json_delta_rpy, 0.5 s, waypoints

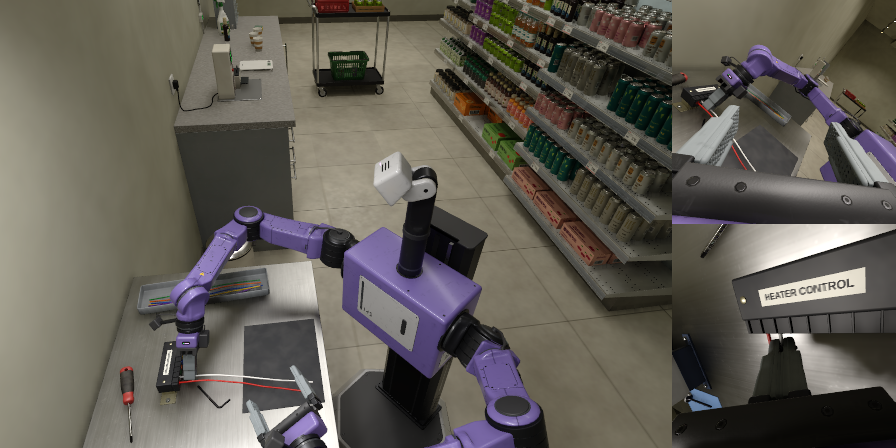R 579 -270 48, 37 32 -87, -52 -71 -48, 3. L 515 29 271, -26 -96 -7, -89 21 40, 94. Base. Camera 741 411 1044, -55 -55 -63, -71 70 2

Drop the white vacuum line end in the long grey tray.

{"right": {"position": {"x": -31.7, "y": -5.6, "z": 53.2}, "rotation": {"roll": -0.5, "pitch": 0.7, "yaw": 0.6}, "grip": 0.00}, "left": {"position": {"x": -1.5, "y": 0.9, "z": 0.7}, "rotation": {"roll": -0.1, "pitch": -0.1, "yaw": 0.0}}, "base": {"forward": -0.1, "left": 0.0, "turn_left": 0.0}}
